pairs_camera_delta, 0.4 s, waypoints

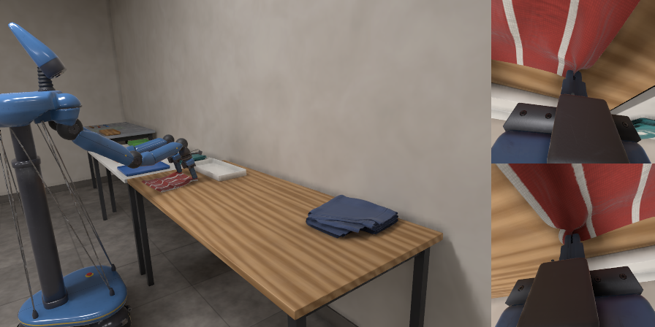R -322 81 2175, 30 89 35, -45 -19 87, 1. L -447 47 2335, 25 89 38, -67 -12 73, 2. Base. Camera 628, -5 -97 -24

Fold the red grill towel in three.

R: position x=-17 y=-26 z=-17 rotation rx=+3.1 ry=+0.0 rz=-5.5 grip=-1 | L: position x=-12 y=-26 z=-17 rotation rx=+3.9 ry=+0.6 rz=-5.0 grip=-2 | base forward=+0 left=+0 turn_left=+0.0
